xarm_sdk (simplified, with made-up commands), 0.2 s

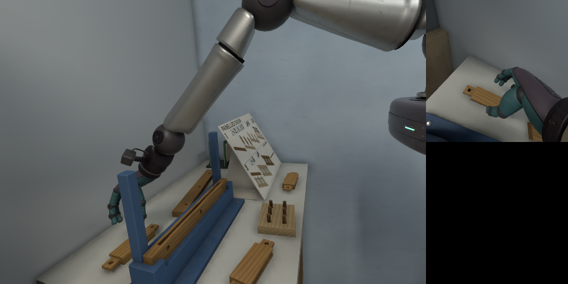R 739 174 83, 1 22 -98, 100 -3 0, 63, tips 15 8 124, 24 86 125, 6 86 125, -10 40 66, -22 39 60. Base. Camera 314 571 377, 39 -90 -21, -92 -38 -9
arm.set_servo_cartesian([739.0, 173.8, 82.9, -179.9, -12.5, 88.0])
arm.set_gripper_position(555)
arm.move_thumb(15.2, 8.0, 124.4)
arm.move_index(24.0, 85.6, 125.3)
arm.move_middle(6.0, 85.8, 125.3)
arm.move_ring(-9.9, 40.0, 66.1)
arm.move_little(-21.5, 39.1, 59.8)
base.move(0.0, 0.0, 0.0)

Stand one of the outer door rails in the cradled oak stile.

arm.set_servo_cartesian([741.9, 178.4, 66.4, -180.0, -11.7, 88.9])
arm.set_gripper_position(556)
arm.move_thumb(15.3, 7.8, 124.4)
arm.move_index(23.9, 85.6, 125.1)
arm.move_middle(6.0, 86.0, 125.3)
arm.move_ring(-9.9, 40.0, 66.4)
arm.move_little(-21.4, 39.2, 60.0)
